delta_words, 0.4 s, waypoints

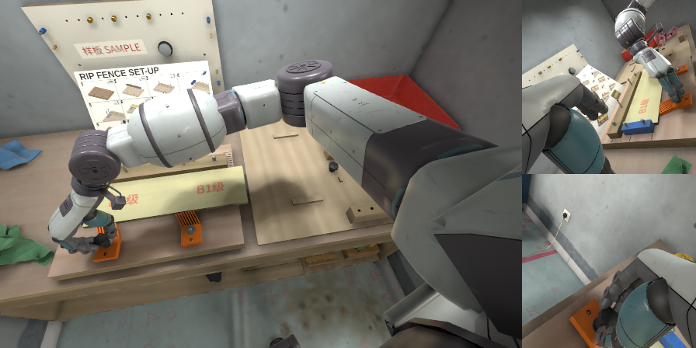R -409 563 210, -1 100 0, -83 -1 -55, 23, tips 22 37 153, 33 80 155, 9 80 154. L -711 413 186, 26 94 23, -71 35 -62, 119, tips 21 14 152, 30 -130 154, 6 -130 154. Base. Head -27 54. Camera 654, 0 81 59, 100 0 0

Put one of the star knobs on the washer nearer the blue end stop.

R down 1 near 1 cw 32 tipright 1 close 17t504532488i498483493m499484493 L right 0i500500500m500500500 B500500500 E500500
